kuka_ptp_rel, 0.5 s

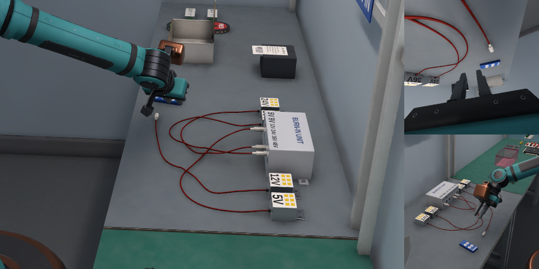R joints -45 -7 123 53 45 -84, 388 506 883, -7 72 -69, -99 -11 -1, 23. Camera 1135 -1001 1684, -35 81 -48, 91 42 3

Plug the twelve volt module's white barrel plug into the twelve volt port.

PTP_REL {A1 -2.09, A2 1.10, A3 -0.47, A4 1.07, A5 6.22, A6 -7.14}
